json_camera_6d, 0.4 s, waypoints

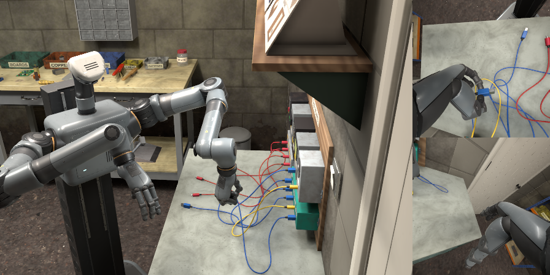R -189 201 1310, 3 89 45, 63 33 -70, 96, tips 17 -13 122, 29 106 123, 6 107 125, -18 107 121. L 104 209 1504, 59 47 66, 56 -82 8, 1, tips 16 -34 107, 25 -58 109, 6 -45 63, -14 -43 57. Base. Camera 1002, -3 -89 -45
{"right": {"position": [-0.189, 0.201, 1.310], "rotation": [0.776, -0.302, 0.554, 0.630, 0.332, -0.701], "gripper": 0.096, "thumb": [0.017, -0.013, 0.122], "index": [0.029, 0.106, 0.123], "middle": [0.006, 0.107, 0.125], "ring": [-0.018, 0.107, 0.121]}, "left": {"position": [0.104, 0.209, 1.504], "rotation": [-0.583, -0.319, 0.747, 0.560, -0.824, 0.085], "gripper": 0.001, "thumb": [0.016, -0.034, 0.107], "index": [0.025, -0.058, 0.109], "middle": [0.006, -0.045, 0.063], "ring": [-0.014, -0.043, 0.057]}, "base": [0.000, 0.000, 0.000]}

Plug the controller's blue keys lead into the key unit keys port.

{"right": {"position": [-0.188, 0.201, 1.310], "rotation": [0.776, -0.301, 0.554, 0.630, 0.332, -0.702], "gripper": 0.096, "thumb": [0.017, -0.013, 0.122], "index": [0.029, 0.106, 0.124], "middle": [0.006, 0.107, 0.125], "ring": [-0.018, 0.107, 0.121]}, "left": {"position": [0.141, 0.178, 1.537], "rotation": [-0.301, -0.276, 0.913, 0.450, -0.885, -0.119], "gripper": 0.000, "thumb": [0.020, -0.054, 0.096], "index": [0.024, -0.039, 0.096], "middle": [0.006, -0.045, 0.063], "ring": [-0.013, -0.042, 0.057]}, "base": [0.000, 0.000, 0.000]}
